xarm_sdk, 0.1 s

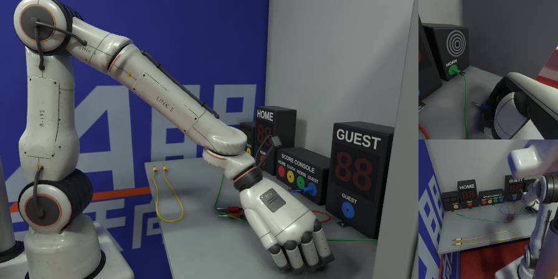R 460 -371 -2, 43 -9 -90, -22 -98 -1, 0, tips 25 49 154, 26 80 156, 9 62 104, -14 57 92, -30 55 84. Base. Camera -2 -652 363, 58 79 -22, 80 -59 0
arm.set_servo_cartesian([459.7, -371.2, -2.4, -179.5, -25.8, -12.9])
arm.set_gripper_position(1)
arm.move_thumb(25.0, 49.4, 154.2)
arm.move_index(26.0, 79.9, 156.2)
arm.move_middle(9.0, 61.8, 103.7)
arm.move_ring(-13.9, 57.3, 92.4)
arm.move_little(-30.4, 55.5, 83.5)
base.move(0.0, 0.0, 0.0)

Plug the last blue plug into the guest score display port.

arm.set_servo_cartesian([459.6, -371.3, -2.9, -179.5, -25.8, -12.9])
arm.set_gripper_position(2)
arm.move_thumb(24.9, 55.5, 151.8)
arm.move_index(26.9, 73.5, 153.0)
arm.move_middle(9.0, 61.8, 98.7)
arm.move_ring(-13.9, 57.3, 88.4)
arm.move_little(-29.3, 56.5, 79.5)
